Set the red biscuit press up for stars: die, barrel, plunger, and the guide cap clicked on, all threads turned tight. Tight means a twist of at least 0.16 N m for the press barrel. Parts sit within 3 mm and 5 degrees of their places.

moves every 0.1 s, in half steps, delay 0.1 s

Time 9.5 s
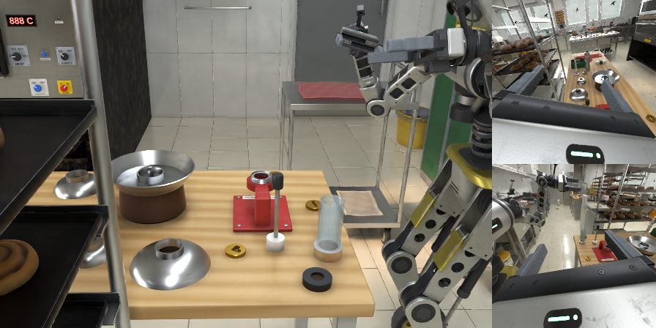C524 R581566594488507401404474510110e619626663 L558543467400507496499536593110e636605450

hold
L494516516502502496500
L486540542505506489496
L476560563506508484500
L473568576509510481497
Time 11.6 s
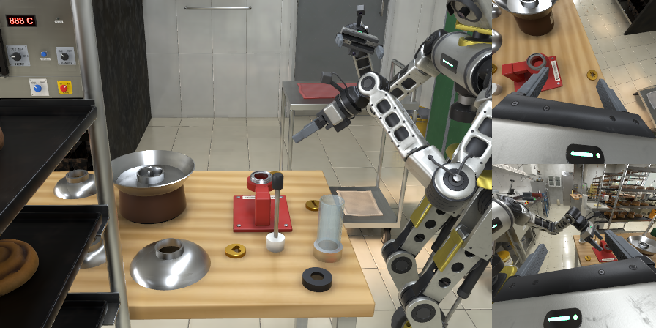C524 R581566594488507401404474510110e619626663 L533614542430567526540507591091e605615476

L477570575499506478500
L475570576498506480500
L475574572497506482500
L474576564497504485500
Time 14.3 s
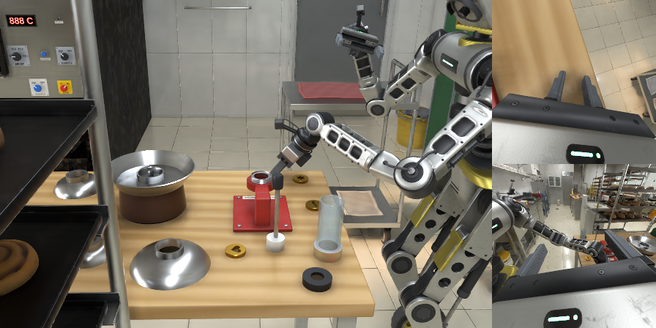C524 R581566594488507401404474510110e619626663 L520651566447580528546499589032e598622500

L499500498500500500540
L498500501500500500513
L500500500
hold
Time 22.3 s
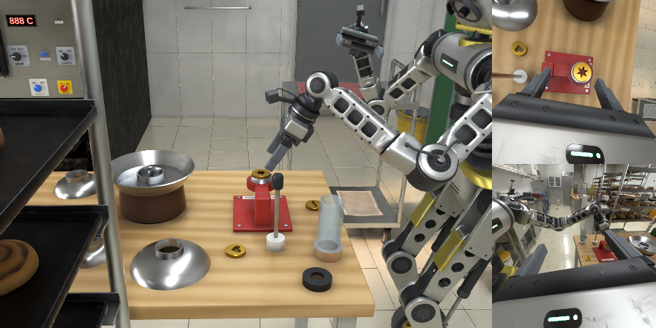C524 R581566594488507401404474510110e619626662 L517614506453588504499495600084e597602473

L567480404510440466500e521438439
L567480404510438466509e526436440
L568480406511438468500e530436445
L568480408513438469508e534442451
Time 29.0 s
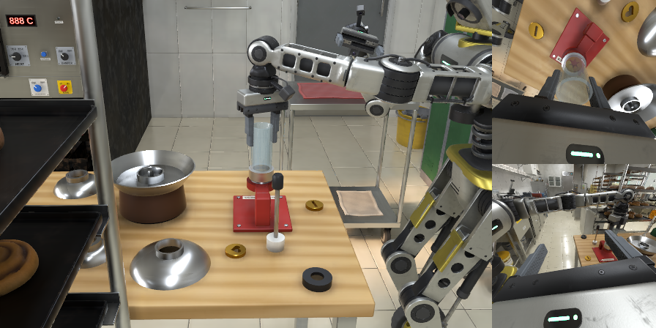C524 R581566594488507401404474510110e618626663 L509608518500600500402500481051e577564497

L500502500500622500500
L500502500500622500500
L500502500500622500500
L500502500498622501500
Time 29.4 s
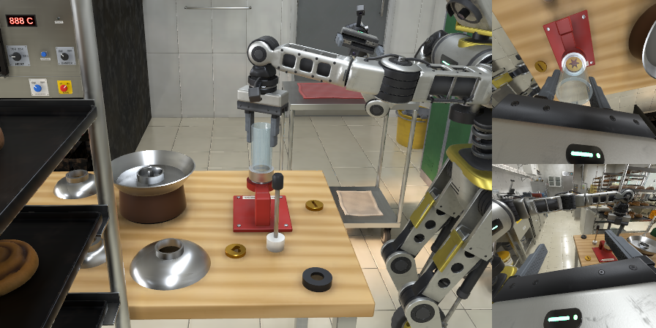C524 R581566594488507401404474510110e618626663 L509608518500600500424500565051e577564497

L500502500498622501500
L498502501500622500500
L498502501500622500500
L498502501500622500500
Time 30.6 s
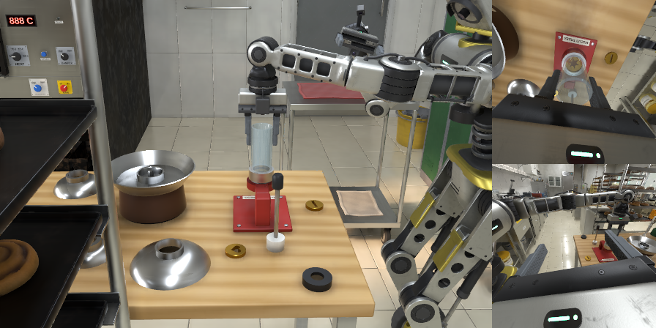C524 R582566594488507401404474510110e618626663 L509608517500600500597500475051e577563497

L498502501500622500500
L498502501500622500500
L498502501500622500500
L498502501500614500500
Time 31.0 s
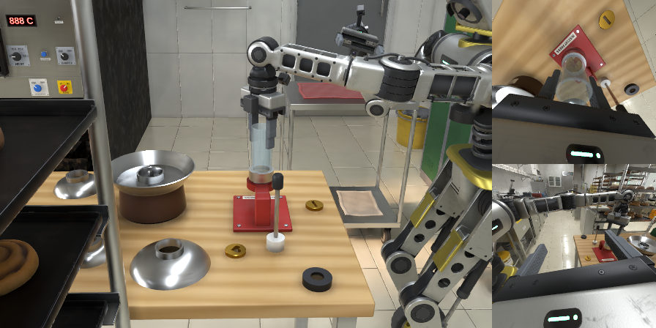C524 R582566594488507401404474510110e618626663 L509608517500600500531500405051e577563497

L498502501500572500500
L498502501500528500500
hold
hold
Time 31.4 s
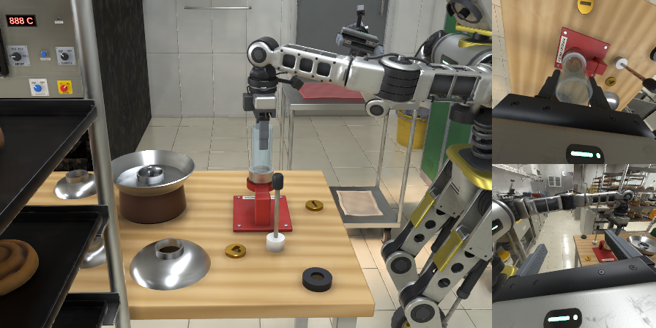C524 R582566594488507401404474510110e618626663 L509608517500600500509500400051e577563497

L500500500500500500500
hold
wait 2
L500500500500500500513
hold
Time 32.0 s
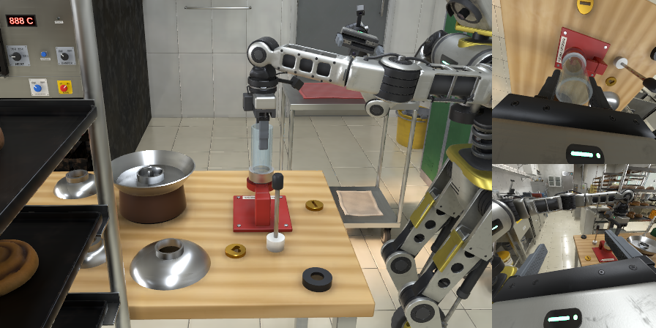C524 R581566594488507401404474510110e618626663 L509608517500600500509500400051e577563497

hold
hold
L500500500500496500500
L498502501500458500500
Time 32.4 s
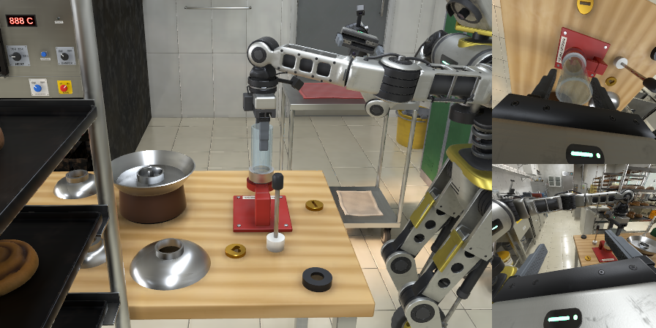C524 R581566594488507401404474510110e618626663 L509608517500600500510500400064e578563497

L498502501500412500500
L500502500500386500500
L500502500500380500500
L500500500500380500500
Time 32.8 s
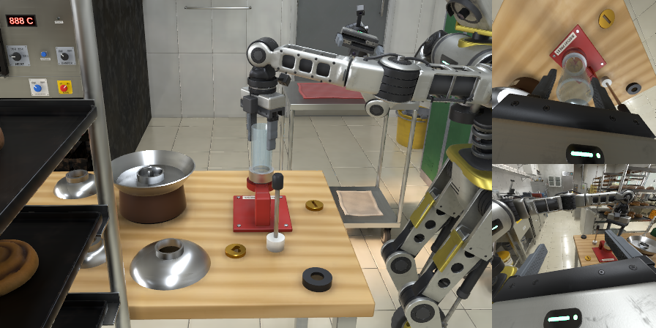C524 R581566594488507401404474510110e618626663 L509609518500600500575500434064e577564497

L500500500500380500500
L500500500501380502500
L500500500501380502500
L502500499500380500500
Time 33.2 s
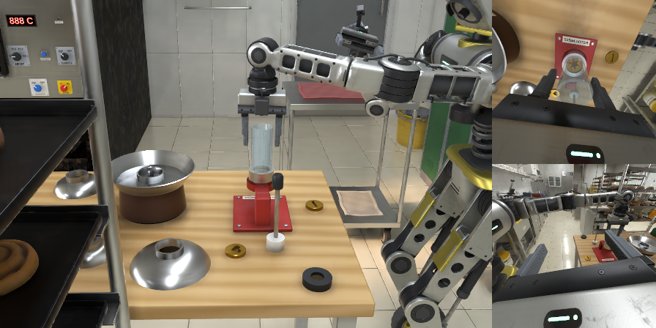C524 R581566594488507401404474510110e618626663 L509609518500600500599500515064e577564497

L500500500500380500500
L500500500500380500500
L500500500500380500500
L500500500500380500500
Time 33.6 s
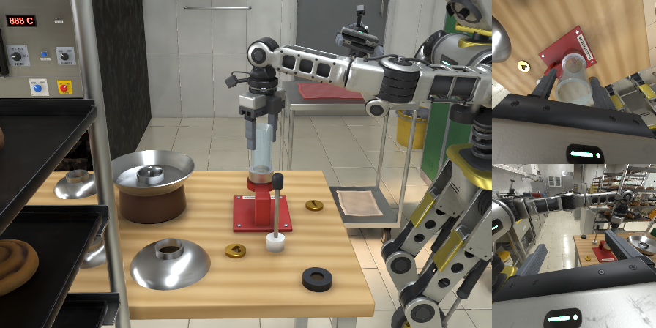C524 R581566594488507401404474510110e618626663 L509609518500600500551500586064e577564497

L500500500500380500500
L500500500500380500500
L500500500500380500500
L500500500500380500500
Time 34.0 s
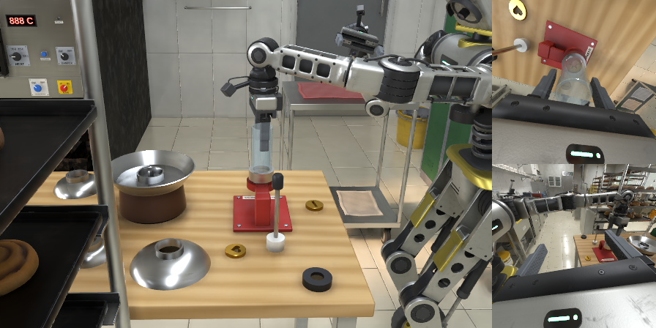C524 R581566594488507401404474510110e618626663 L509609518500600500466500594064e577564497

L500500500500380500500
L500500500500380500500
L500500500500380500500
L501500502500380500500
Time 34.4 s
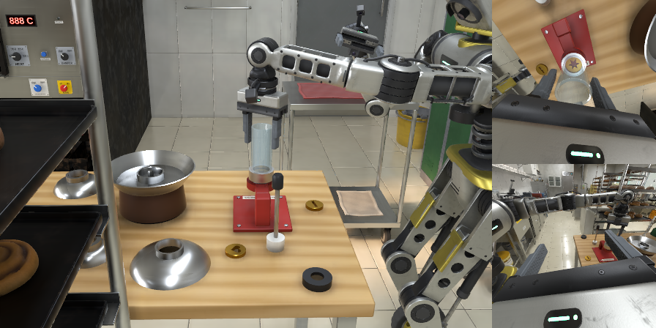C524 R581566594488507401404474510110e618626663 L509609517500600500406500533064e577564497

L501500502500380500500
L500500500500380500500
L499500498500382500500
L500500500500420500500
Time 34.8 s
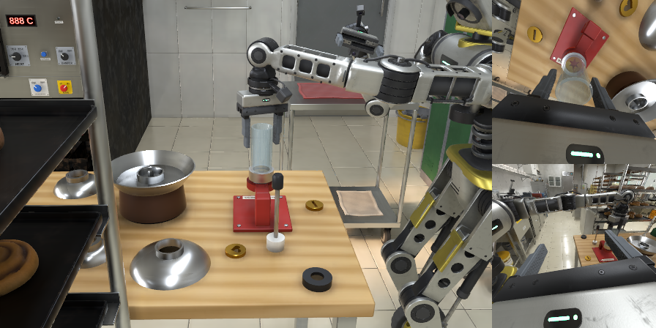C524 R581566594488507401404474510110e618626663 L509609518500600500414500448064e577564497

L500500500500466500478
hold
L500500500
hold
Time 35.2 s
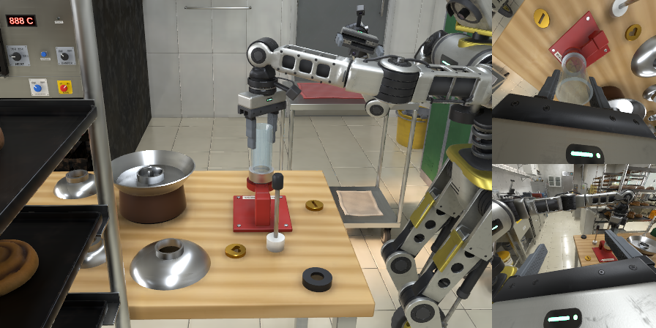C524 R581566594488507401404474510110e618626663 L509609518500600500423500436052e577564497

L500500500500504500500
L500500500500542500500
L500500500500588500500
L500500500500614500500
L500500500500620500500
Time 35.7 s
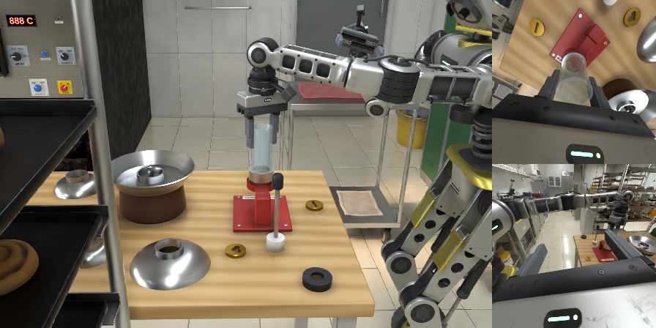C524 R581566594488507401404474510110e618626663 L509609518500600500404500473052e577564497

L500500500500622500500
L499500498500622500500
L499500498500622500500
L499500498500622500500
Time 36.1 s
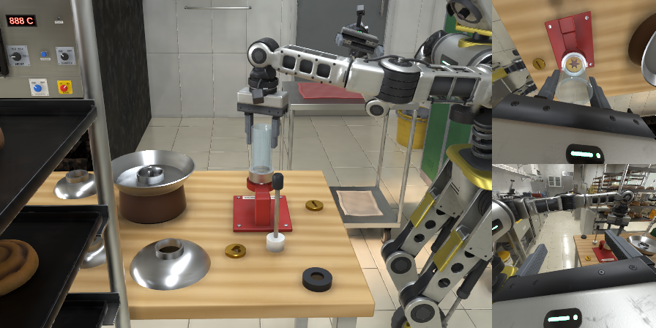C524 R582566594488507401404474510110e618626663 L509609518500600500419500558052e577564496

L497500500500622500500
L497500500500622500500
L497500500500622500500
L497500500500622500500
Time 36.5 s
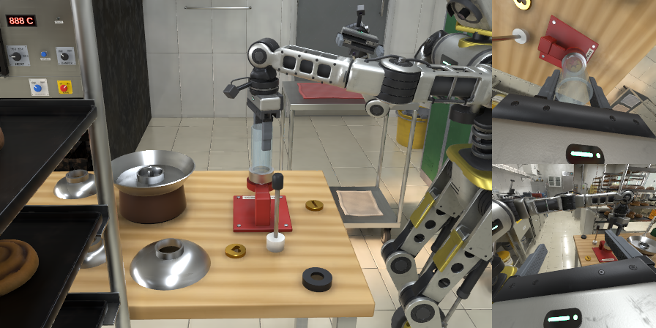C524 R582566594488507401404474510110e618626663 L509609517500600500495500600052e578564496

L497500500500622500500
L497500500500622500500
L498500501500622500500
L497500502500622500500
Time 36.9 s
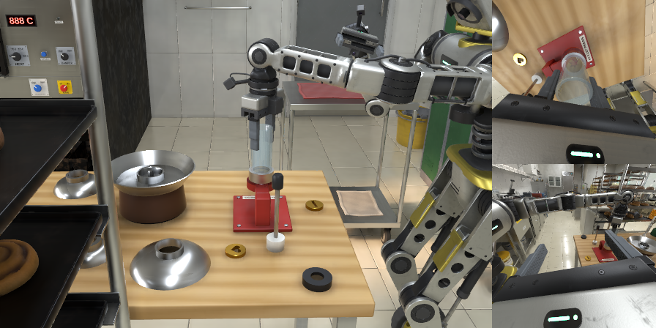C524 R582566594488507401404474510110e618626663 L509609517500600500575500566052e578564496

L497500502500622500500
L497500502500622500500
L498500501500622500500
L498500501500622500500
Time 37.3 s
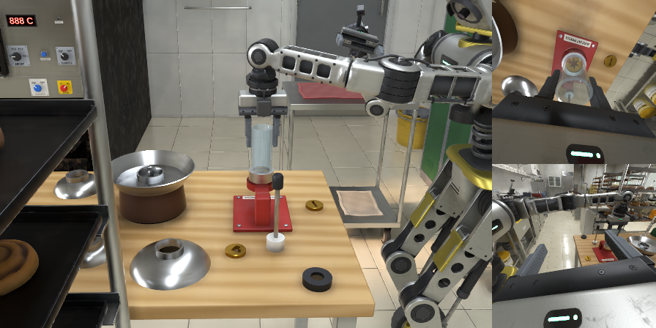C524 R582566594488507401404474510110e618626663 L509609517500600500599500483052e577564497

L500500503500622500500
L500500503500622500500
L500500503500622500500
L500500503500618500500
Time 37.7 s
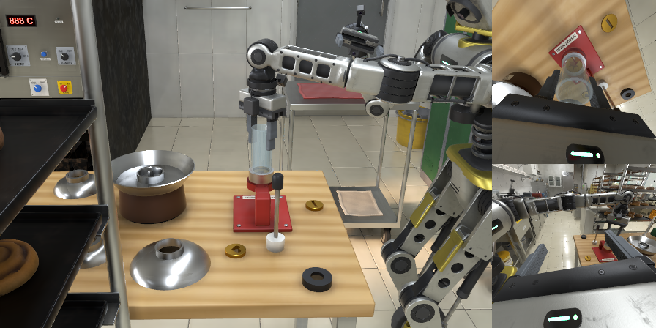C524 R581566594488507401404474510110e618626663 L509609517500600500548500412052e577564497

L500500503500582500500
L501500502500534500500
hold
hold
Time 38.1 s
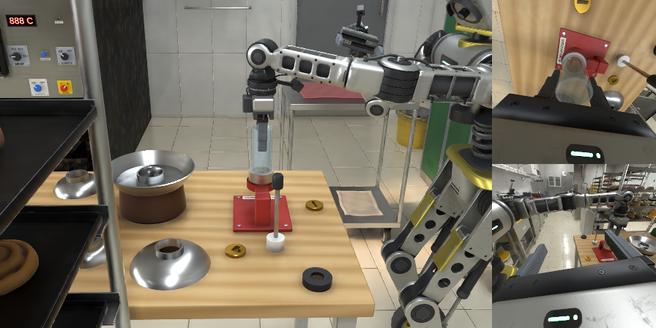C524 R581566594488507401404474510110e618626663 L509609517500600500503500400052e577564497

L500500500500500500512
hold
L500500500
hold
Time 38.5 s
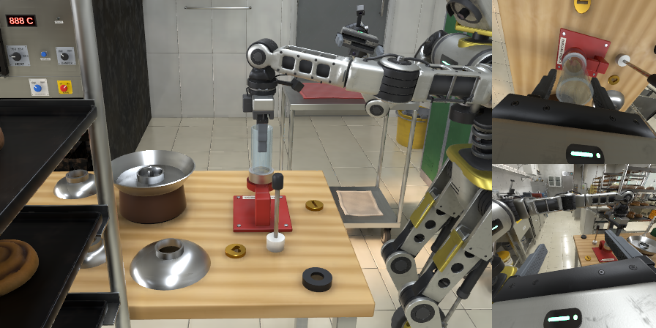C524 R581566594488507401404474510110e618626663 L509609518500600500502500400064e577564497

L500500500500482500500
L500500500500436500500
L500500500500396500500
L500500500500380500500
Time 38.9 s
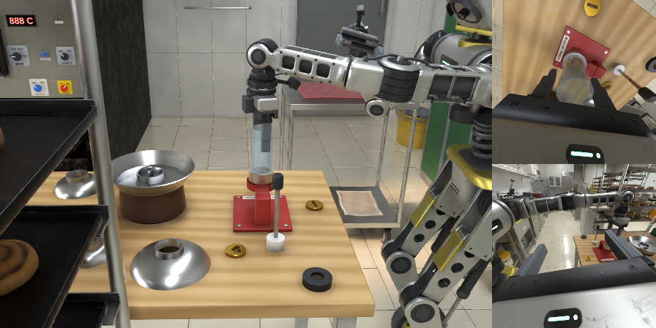C524 R581566594488507401404474510110e618626663 L509609518500600500543500410064e577564497

L500500500500378500500
L500500500500378500500
L499500498500378500500
L500500497500378500500
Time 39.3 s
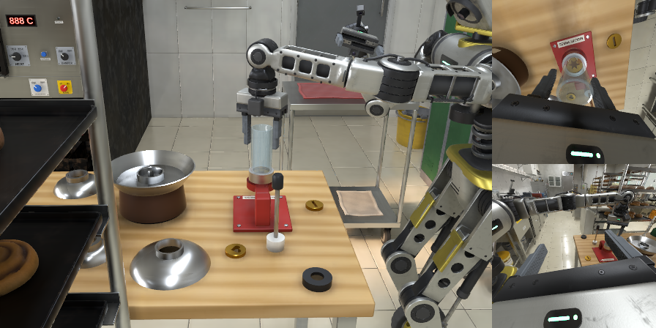C524 R581566594488507401404474510110e618626663 L509609518500600500597500477064e577564497

L502500499500378500500
L500500500500378500500
L500500500500378500500
L500500500500378500500
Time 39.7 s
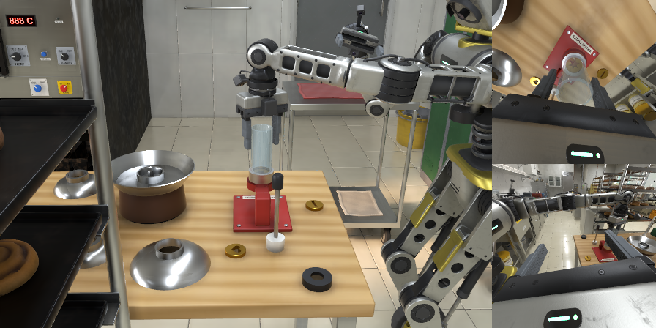C524 R581566594488507401404474510110e618626663 L509609518500600500579500562064e577564497

L500500500500378500500
L500500500500380500500
L500500500500380500500
L500500500500378500500
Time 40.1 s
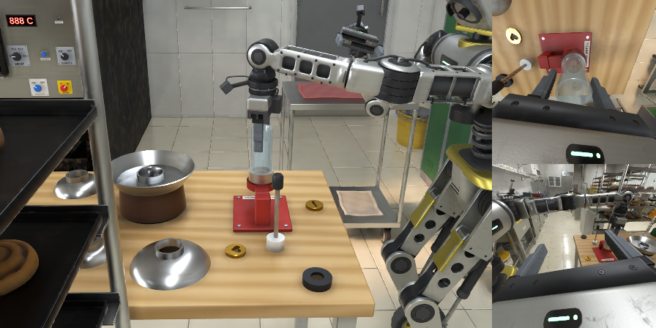C524 R581566594488507401404474510110e618626663 L509609517500600501502499600064e577564496

L500500500500378500500
L500500500500378500500
L500500500500378500500
L501500502500378500500
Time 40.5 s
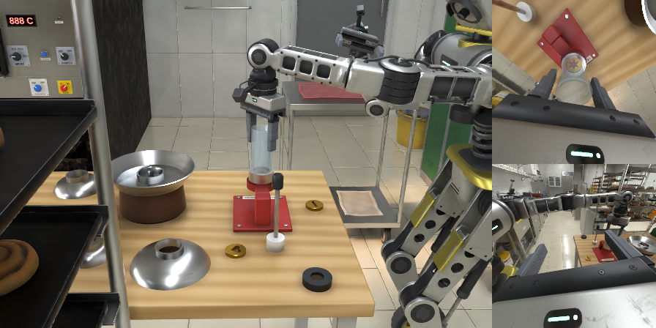C524 R581566594488507401404474510110e618626663 L509609517499600500423499563064e578564496

L501500502500378500500
L500500500500378500500
L500500500500396500500
L500500500500442500500
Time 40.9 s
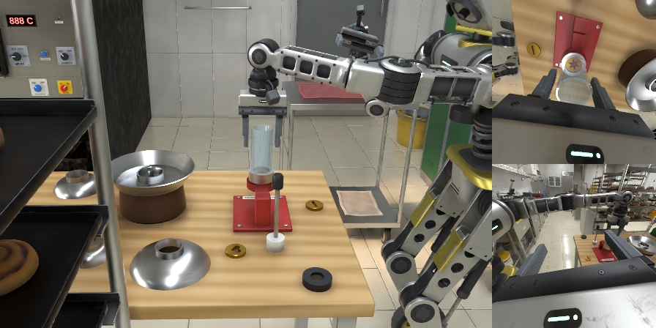C524 R581566594488507401404474510110e618626663 L509609517499600500401499484064e578565496

L500500500502482499478
hold
hold
hold
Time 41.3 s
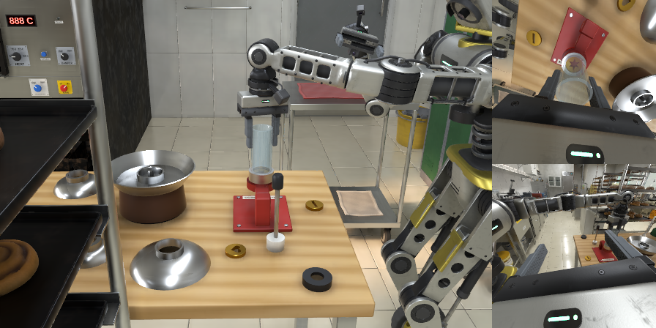C524 R581566594488507401404474510110e618626663 L509609517500600500403500476051e577565496

L498500501500518500500
L498502501500560500500
L500502500500596500500
L500502500500608500500
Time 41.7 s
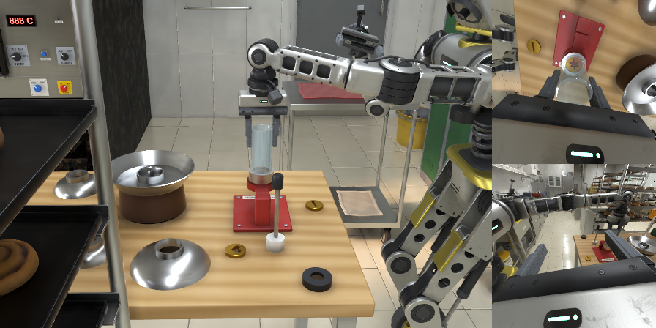C524 R582566594488507401404474510110e618626663 L509609517500600500401500514051e577564497

L500502500500610500500
L500502500500612500500
L498502501500612500500
L498502501500610500500
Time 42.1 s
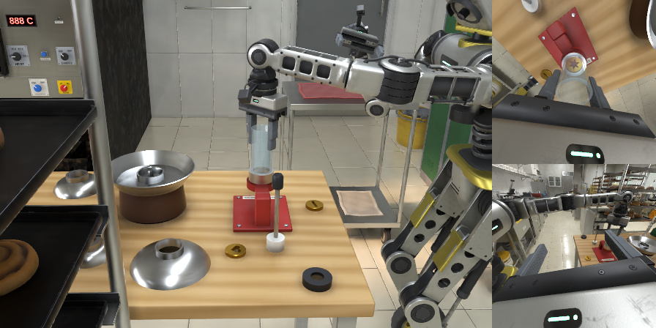C524 R582566594488507401404474510110e618626663 L509609517500600500442500582051e577564497

L500502500500610500500
L500502500500612500500
L498502501500612500500
L498502501500610500500
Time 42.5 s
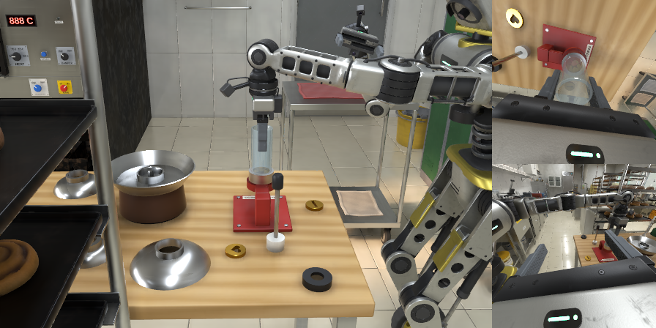C524 R582566594488507401404474510110e618626663 L509609517500600500520500598051e577564497

L498502501500610500500
L498502501500612500500
L498502501500612500500
L498502501500610500500
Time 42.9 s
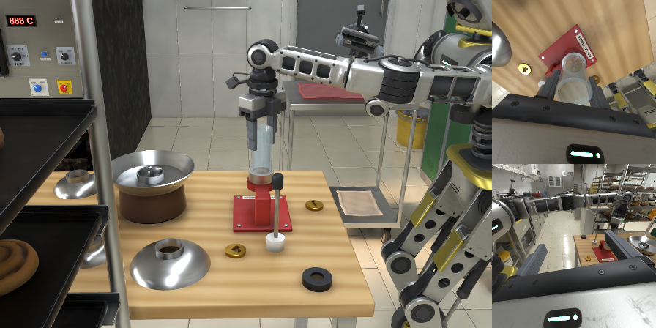C524 R582566594488507401404474510110e618626663 L509610517500600500585500553051e577564497

L498502501500610500500
L498502501500612500500
L498502501500612500500
L498502501500612500500
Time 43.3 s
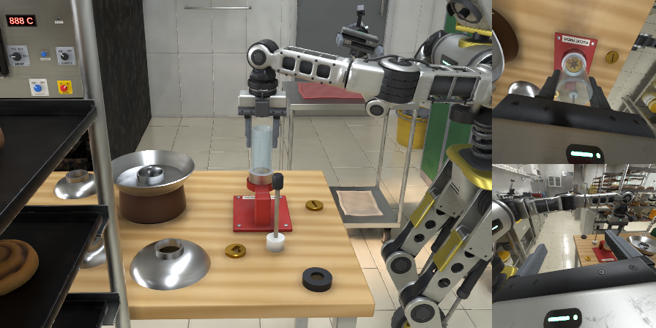C524 R582566594488507401404474510110e618626663 L509610517500600500597500474051e577564497

L498502501500610500500
L498502501500610500500
L498502501500606500500
L498502501500596500500
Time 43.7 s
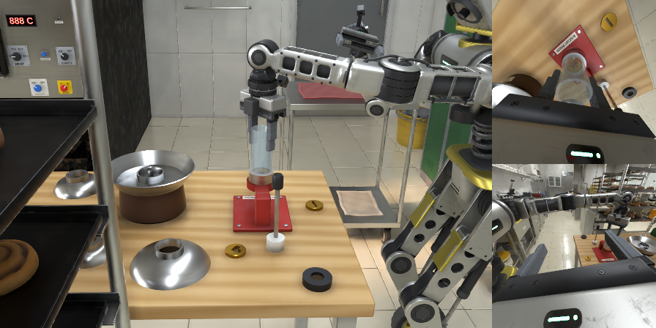C524 R582566594488507401404474510110e618626663 L509610517500600500549500413051e577564497

L498502501500580500500
L498502501500562500500
L498502501500548500500
L498502501500534500500
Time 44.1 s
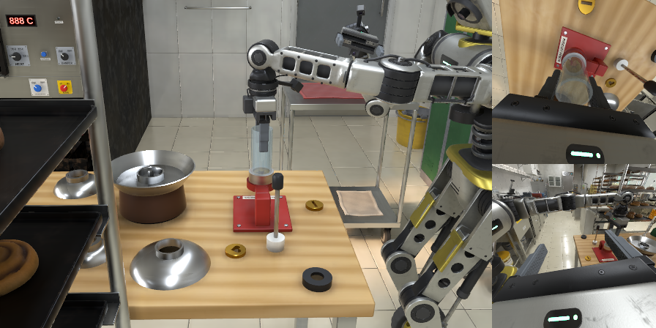C524 R582566594488507401404474510110e618626663 L509610517500600500500500400051e577564496

L498500501500522500500
hold
hold
L501500502500506500522
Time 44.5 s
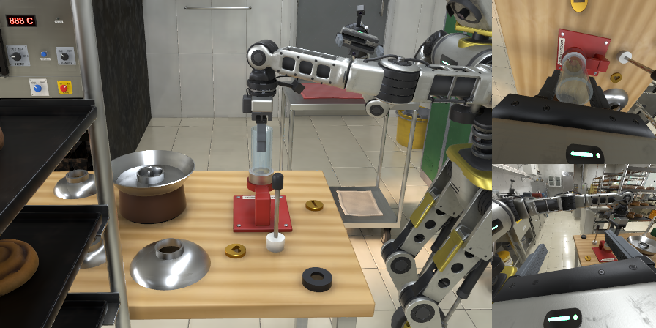C524 R581566594488507401404474510110e618626663 L509610517500600500496500400051e577564497

hold
hold
hold
L499498498
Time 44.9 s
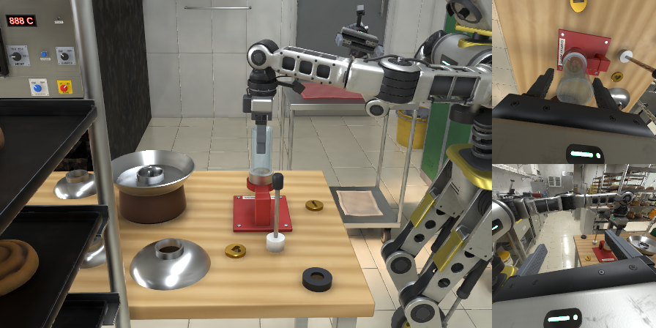C524 R581566594488507401404474510110e618626663 L509610518500600500494500400073e577564497

L500472500
L500436500
L504420492501478504500
L509424479501452509503
